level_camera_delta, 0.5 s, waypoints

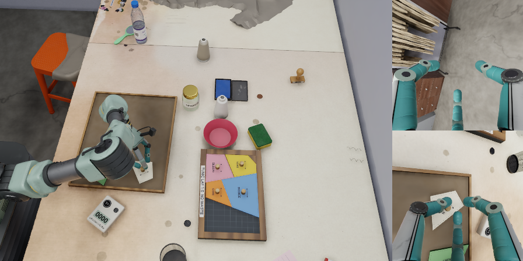R -200 1158 568, 34 83 -44, -55 -20 -81, 25, tips 0 -21 146, 18 10 146, -18 11 147. L -1314 1098 785, -72 61 33, 64 40 66, 73, tips 0 45 146, 39 -22 146, -39 -22 146. Base. Camera 1987, -1 85 52, 100 1 0

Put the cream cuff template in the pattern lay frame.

R489548504497493509501t500500500i501501500m499501500 L500500500 B500500500
